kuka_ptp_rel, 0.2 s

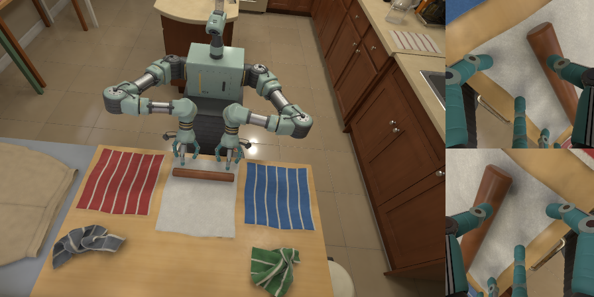R joints 101 30 -98 133 -147 107 71, 456 -97 900, 48 0 -88, -88 0 -48, 77, tips 0 -47 147, 40 23 147, -40 23 147. L joints 95 32 -90 134 -154 117 61, 458 106 902, 49 0 -87, 87 0 49, 78, tips 0 47 147, 41 -23 147, -41 -23 147. Torso joints 261. Base. Camera 1054 59 1848, -58 2 -82, -7 99 7

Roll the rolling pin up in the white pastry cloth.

R: PTP_REL {A1 -0.42, A2 0.09, A3 -0.61, A4 0.55, A5 -1.59, A6 -0.03, A7 0.70}
R: GRIP(77.6)
L: PTP_REL {A1 -0.07, A2 -0.37, A3 -0.97, A4 0.41, A5 -1.52, A6 0.29, A7 0.60}
L: GRIP(78.4)
